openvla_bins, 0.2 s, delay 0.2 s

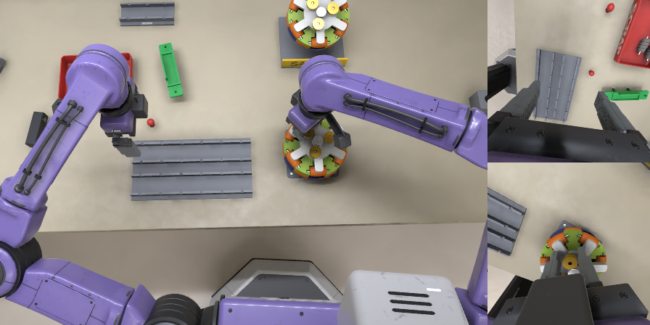R 134 -74 924, 0 28 96, 75 -64 19, 32. L -216 -69 840, 0 29 96, -3 -96 29, 94. Base. Camera 963, 0 -29 -96

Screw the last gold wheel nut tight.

127 131 127 128 104 50 87 128 128 128 128 128 128 255 128 128 128
